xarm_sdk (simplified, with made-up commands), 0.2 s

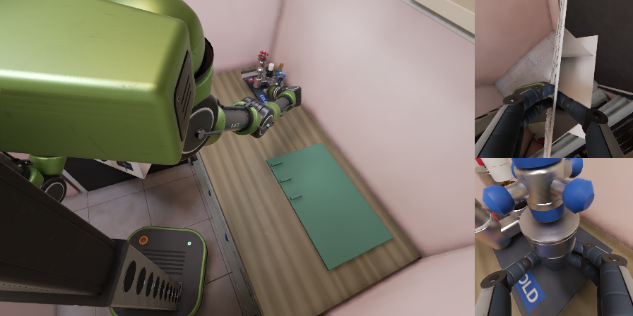R 773 -537 905, 76 -16 -63, -20 -98 0, 43, tips 0 -29 145, 12 33 147, -12 29 147. L 405 223 1033, -4 29 -96, 94 -32 -13, 0, tips 0 7 144, 12 -6 146, -12 -7 146. Base. Camera -175 -321 1671, 56 -4 -82, 5 -100 8
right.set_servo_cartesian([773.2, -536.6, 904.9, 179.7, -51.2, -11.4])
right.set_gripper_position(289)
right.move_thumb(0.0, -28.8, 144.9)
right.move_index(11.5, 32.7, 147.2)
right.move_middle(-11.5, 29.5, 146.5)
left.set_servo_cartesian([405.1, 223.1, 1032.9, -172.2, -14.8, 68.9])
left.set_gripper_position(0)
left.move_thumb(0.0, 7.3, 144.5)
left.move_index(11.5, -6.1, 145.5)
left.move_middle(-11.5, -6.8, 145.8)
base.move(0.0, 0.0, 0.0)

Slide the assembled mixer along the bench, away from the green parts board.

right.set_servo_cartesian([769.3, -536.7, 903.2, 179.8, -51.2, -11.7])
right.set_gripper_position(199)
right.move_thumb(0.0, -25.4, 143.9)
right.move_index(11.5, 29.2, 146.7)
right.move_middle(-11.5, 26.0, 146.0)
left.set_servo_cartesian([411.2, 217.7, 1037.5, -172.1, -14.8, 68.2])
left.move_thumb(0.0, -17.3, 129.9)
left.move_index(11.5, 17.0, 131.5)
left.move_middle(-11.5, 16.6, 132.4)
base.move(-0.1, -0.1, 0.0)
